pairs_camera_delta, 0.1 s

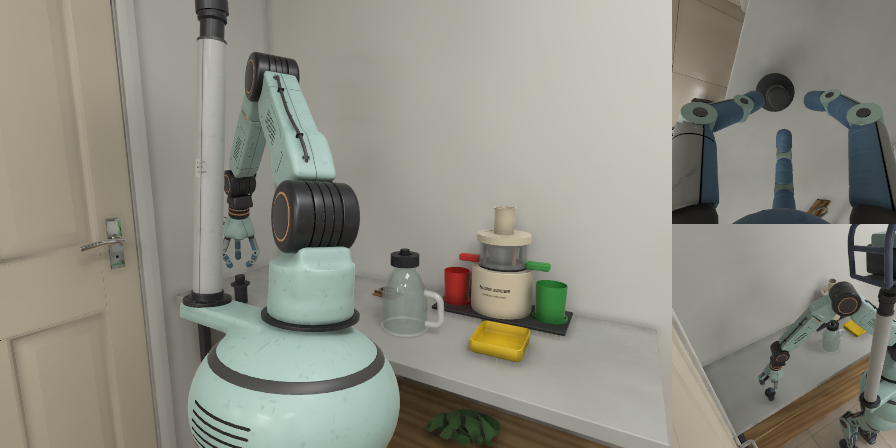R -294 111 1254, -10 91 41, 68 -24 69, 45, tips 0 -31 147, 26 15 147, -26 15 147. Base. Camera 449, -2 -99 -17

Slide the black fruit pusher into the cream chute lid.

position x=-2 y=+0 z=+0 rotation rx=+0.2 ry=-0.1 rz=+0.3 grip=+1 thumb thumb_x=+0 thumb_y=+0 thumb_z=+0 index index_x=+0 index_y=+0 index_z=+0 middle middle_x=+0 middle_y=+0 middle_z=+0 | base forward=+0 left=+0 turn_left=+0.0
